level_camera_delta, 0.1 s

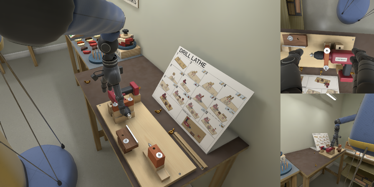R -118 579 686, 0 100 0, -48 0 88, 152, tips 0 -88 177, 15 88 179, -15 88 179. Base. Camera 749, 0 63 78, 100 0 0

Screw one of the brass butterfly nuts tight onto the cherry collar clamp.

R494491511500504499498t500503500i500497500m500497500
